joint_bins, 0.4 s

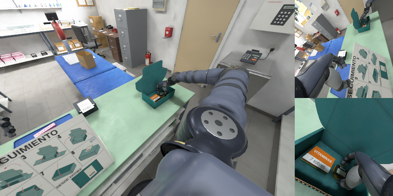R joints 92 95 -121 83 99 -25 -8, 430 -638 38, 0 -1 -100, 99 -15 0, 49, tips 15 15 124, 23 79 125, 7 78 125, -10 41 64, -21 39 59. L joints 103 51 -81 111 103 -67 3, 483 114 331, 0 0 -100, -50 86 0, 42, tips 15 -18 124, 24 -75 125, 7 -75 125, -10 -41 66, -21 -39 60. Torso joints 749. Base. Head -50 44. Camera 103 -63 604, 46 -55 -70, -77 -64 0

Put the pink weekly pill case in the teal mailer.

145 149 159 153 99 82 143 130 128 128 128 128 128 128 128 128 128 128 128 129 128 128 128 128 128 128 128 128 128 128 111 128 128 128 128 128 128 128 128 128 128 128 128 128 128 128 128 128 128 128 128 128
